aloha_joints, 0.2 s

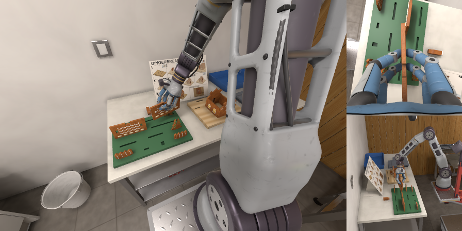R joints 12 19 119 38 54 -49, 739 32 151, 2 50 -87, 98 16 12, 3, tips 18 -10 147, 18 9 147, -18 10 147, -18 -9 147. Torso joints 406. Base. Camera 290 159 531, 67 -27 -69, -38 -93 0
[0.205, 0.340, 2.070, 0.658, 0.941, -0.851, 0.02, 0.018, -0.010, 0.147, 0.018, 0.009, 0.147, -0.018, 0.010, 0.147, -0.018, -0.009, 0.147, 0.406, 0.000, 0.000, 0.000]

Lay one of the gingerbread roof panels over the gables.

[0.231, 0.253, 2.035, 0.527, 0.979, -0.887, 0.00, 0.018, 0.001, 0.142, 0.018, -0.006, 0.140, -0.018, -0.003, 0.141, -0.018, 0.005, 0.140, 0.406, 0.000, 0.000, 0.000]
